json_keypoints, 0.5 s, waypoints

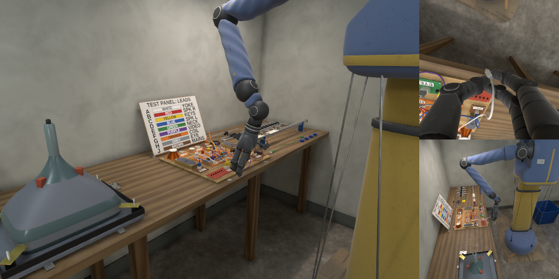R 233 -514 793, 15 -22 -96, 92 40 5, 0, tips 0 -9 175, 15 13 178, -15 1 174. Base. Camera 953 211 1232, -59 -75 -29, -79 61 0
{"arm": {"points": [215.4, -488.0, 908.2, 224.0, -518.4, 792.0, 242.3, -510.5, 793.0], "thumb": [0.0, -9.3, 174.7], "index": [15.2, 12.8, 178.3], "middle": [-15.2, 0.7, 173.7]}, "base": [0.0, 0.0, 0.000]}

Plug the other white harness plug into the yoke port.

{"arm": {"points": [184.7, -598.8, 979.6, 212.6, -613.5, 863.4, 227.0, -600.1, 866.8], "thumb": [0.0, 11.4, 163.4], "index": [15.2, -13.0, 166.2], "middle": [-15.2, -9.5, 168.1]}, "base": [-0.1, 0.0, 0.000]}
